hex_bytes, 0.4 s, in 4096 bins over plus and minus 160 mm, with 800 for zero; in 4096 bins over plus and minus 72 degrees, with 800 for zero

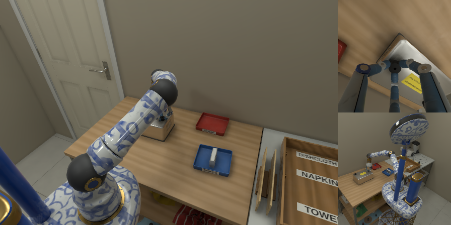R -75 705 895, 0 100 1, -96 0 26, 24, tips 0 -19 146, 18 10 146, -17 10 146. Base. Camera 828, -3 60 80, 100 5 0

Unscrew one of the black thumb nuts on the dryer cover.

8037F47FF7FF8072EFF01800800800800800800800800800800800800
